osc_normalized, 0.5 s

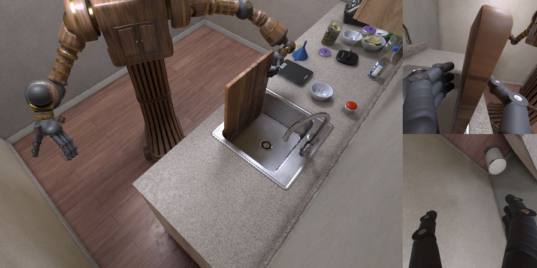R 598 -429 313, 56 -18 -81, 31 95 0, 126, tips 0 -75 145, 23 74 147, 0 74 147, -23 74 147. L 318 625 243, 47 -88 -8, -87 -48 8, 60, tips 0 39 145, 23 -38 147, 0 -38 147, -23 -38 147. Camera 1184 12 1098, -53 15 -83, 29 96 -1

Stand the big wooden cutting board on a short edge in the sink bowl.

[0.000, 0.000, 0.000, 0.000, 0.000, 0.000, -1.00, 0.000, 0.000, 0.000, 0.000, 0.000, 0.000, 0.000, 0.000, 0.000, 0.000, 0.000, 0.000, -0.185, 0.311, 0.045, 0.134, -0.158, 0.225, -0.47, 0.000, 0.061, 0.000, 0.000, -0.063, 0.000, 0.000, -0.063, 0.000, 0.000, -0.061, 0.000]
